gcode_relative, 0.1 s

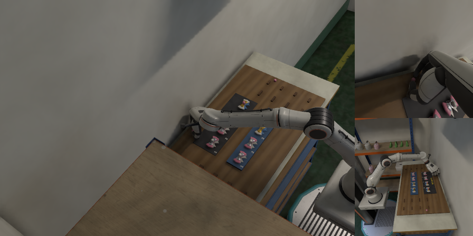R 806 228 851, 15 15 -98, 72 -70 0, 8, tips 25 45 155, 25 88 157, 9 61 105, -14 57 94, -31 56 84. Base. Camera 72 996 2332, 45 -42 -79, -78 -62 -12

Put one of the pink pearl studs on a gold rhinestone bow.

G91 G1 X0.0 Y0.0 Z0.0 A0.0 B0.0 C0.0 S0.9
M100 (thumb) 0.0 2.5 0.0
M100 (index) 0.5 -2.8 0.1
